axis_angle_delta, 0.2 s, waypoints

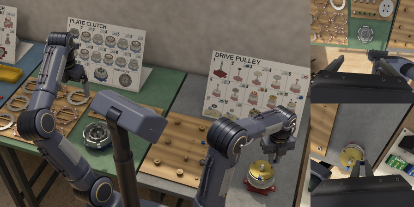R 410 -363 146, 0 0 -100, 51 -86 0, 14. L 323 391 357, 0 0 -100, 0 -100 0, 110. Base. Camera -654 -397 1432, 65 30 -70, 37 -93 -6

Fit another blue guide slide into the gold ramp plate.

right position: -0.1 0.2 -1.4; gripper: 0.0
left position: 0.0 0.0 0.0; rotation: 0.18 -0.98 0.06 0.1
base: 0.0 0.0 0.0
